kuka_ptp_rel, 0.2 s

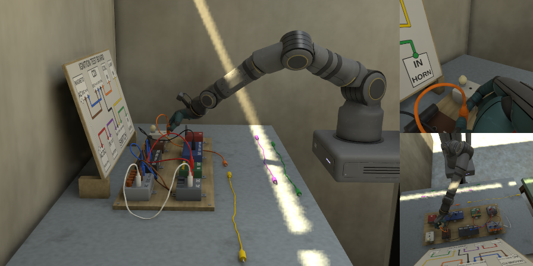R joints -27 60 -49 89 34 3 73, 658 -146 83, 64 10 -76, 17 -99 1, 3, tips 15 27 91, 16 48 92, 5 37 53. Torso joints 521. Base. Camera 536 1353 470, 1 -97 -26, -100 -1 1

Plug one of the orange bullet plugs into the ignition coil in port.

PTP_REL {A1 1.18, A2 4.26, A3 -1.60, A4 -6.59, A5 1.07, A6 3.61, A7 1.67}
GRIP(0.0)
